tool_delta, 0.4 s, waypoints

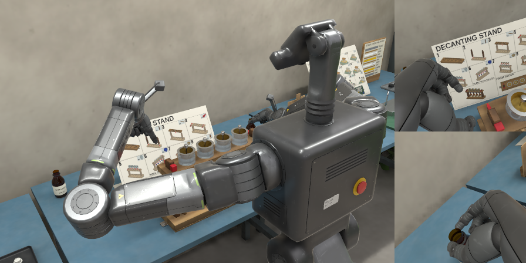R 222 801 1676, -78 50 39, 44 0 90, 11, tips 15 27 124, 15 62 126, 6 44 74, -10 40 66, -22 39 60. L -170 563 1087, 35 91 23, 55 0 -84, 26, tips 15 -18 124, 15 -75 126, 6 -43 74, -10 -41 66, -22 -39 59. Base. Camera 910, -2 45 89, 100 4 0

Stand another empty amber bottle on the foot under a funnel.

R503500499500500500489t502523493i503479492m500500495r500500495l501501496 L500500500500500500499t500500500i501500500m500500500r500500500l500500500
